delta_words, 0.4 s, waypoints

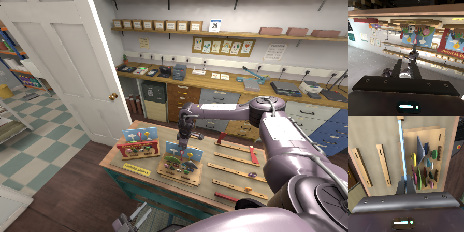R 64 632 420, 0 100 1, -30 1 -95, 3. L -113 628 113, 67 0 74, -74 1 67, 22. Base. Head -22 42. Camera 776, 0 66 75, 100 0 0

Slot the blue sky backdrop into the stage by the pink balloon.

R right 1 down 10 near 1 tipaway 0 close 2 L away 1 B500500500
